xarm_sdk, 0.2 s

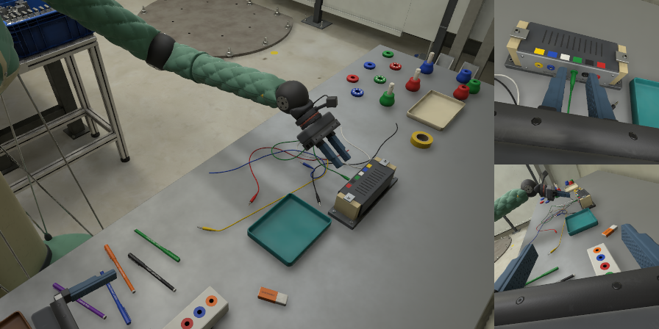R 598 -410 184, 68 72 -13, 71 -69 -13, 110. L 981 84 90, 68 -50 -53, -59 -81 0, 26. Camera 819 -672 774, -8 72 -69, 99 12 1
right.set_servo_cartesian([598.2, -410.2, 183.7, -133.3, -79.3, -0.5])
right.set_gripper_position(850)
left.set_servo_cartesian([981.0, 83.9, 90.1, -180.0, -58.0, -36.3])
left.set_gripper_position(204)

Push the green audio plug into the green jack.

right.set_servo_cartesian([598.1, -410.1, 183.7, -133.6, -79.4, -0.2])
left.set_servo_cartesian([959.0, 99.3, 130.8, -180.1, -58.0, -36.3])
